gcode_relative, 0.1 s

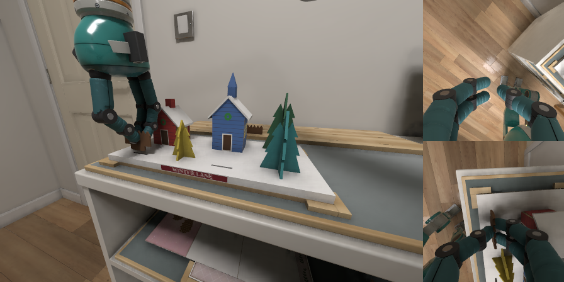R 433 51 61, 9 -5 -99, 84 -54 11, 0, tips 0 -6 144, 12 7 146, -12 7 147. L 421 313 211, 0 0 -100, 12 -99 0, 9, tips 0 14 146, 12 -12 146, -12 -13 147. Base. Head -13 17. Camera 182 -20 119, 93 -21 -29, -22 -98 0

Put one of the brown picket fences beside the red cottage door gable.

T1 G91 G1 X0.3 Y-0.6 Z-0.5 A-0.4 B-0.4 C0.0 S0.0
